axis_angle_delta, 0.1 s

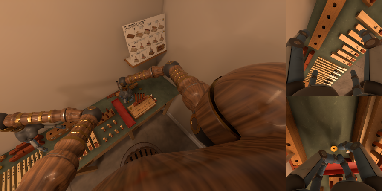R 666 -104 811, -6 3 -100, -84 53 6, 0, tips 0 19 154, 30 0 179, 0 27 179, -30 0 179. L 536 542 980, 0 0 -100, 0 -100 0, 195, tips 0 110 179, 110 0 179, 0 -110 179, -110 0 179. Base. Head -25 56. Camera 103 -29 1715, 50 -24 -83, -42 -91 0

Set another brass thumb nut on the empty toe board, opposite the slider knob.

right position: -0.2 0.5 -0.4; rotation: 0.97 -0.21 0.14 0.8; thumb: 0.0 0.0 0.0; index: 0.0 0.0 0.0; middle: 0.0 0.0 0.0; ring: 0.0 0.0 0.1
left position: 0.0 0.0 0.0
base: 0.0 0.0 0.0
head: 0.1 0.0
